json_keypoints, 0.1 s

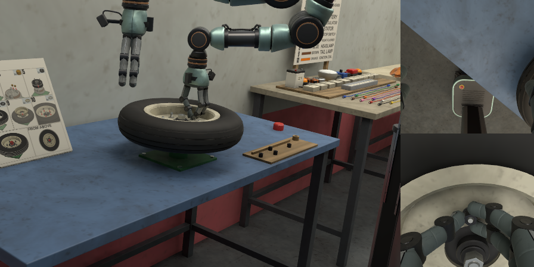R 484 -320 135, 0 0 -100, -77 64 0, 3, tips 0 -10 145, 12 9 145, -12 10 146. L 637 90 314, 0 0 -100, 0 -100 0, 126, tips 0 75 145, 12 -74 147, -12 -74 147. Base. Camera 506 1303 528, -3 -96 -27, -100 1 9
{"right": {"points": [484.3, -320.5, 255.0, 492.9, -327.5, 135.0, 475.5, -313.1, 135.0], "thumb": [0.0, -10.3, 144.7], "index": [11.5, 8.6, 145.4], "middle": [-11.5, 10.2, 146.0]}, "left": {"points": [637.8, 90.1, 434.4, 637.6, 17.2, 314.3, 637.4, 163.3, 314.5], "thumb": [0.0, 75.1, 145.4], "index": [11.5, -74.1, 146.5], "middle": [-11.5, -74.1, 146.5]}, "base": [0.0, 0.0, 0.000]}

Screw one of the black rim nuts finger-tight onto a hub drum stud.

{"right": {"points": [483.6, -321.6, 255.2, 487.1, -330.6, 135.2, 479.8, -311.9, 135.2], "thumb": [0.0, -3.2, 141.7], "index": [11.5, 5.2, 144.0], "middle": [-11.5, 4.7, 143.9]}, "left": {"points": [637.8, 89.9, 434.3, 637.7, 17.2, 314.1, 637.5, 163.3, 314.5]}}
